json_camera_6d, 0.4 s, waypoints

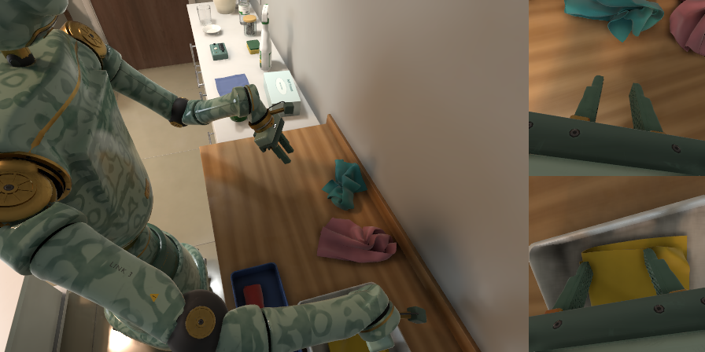R 240 338 682, 28 51 81, 23 79 -57, 65. L 69 -64 892, 56 63 53, -25 74 -62, 34. Base. Camera 767, -1 -64 -77
{"right": {"position": [0.240, 0.338, 0.682], "rotation": [0.932, -0.346, -0.110, 0.226, 0.790, -0.570], "gripper": 0.065}, "left": {"position": [0.069, -0.064, 0.892], "rotation": [0.788, -0.214, -0.577, -0.253, 0.742, -0.621], "gripper": 0.034}, "base": [0.000, 0.000, 0.000]}

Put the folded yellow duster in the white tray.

{"right": {"position": [0.240, 0.340, 0.687], "rotation": [0.925, -0.369, -0.093, 0.226, 0.729, -0.646], "gripper": 0.066}, "left": {"position": [0.069, -0.064, 0.892], "rotation": [0.788, -0.214, -0.577, -0.253, 0.742, -0.621], "gripper": 0.034}, "base": [0.000, 0.000, 0.000]}
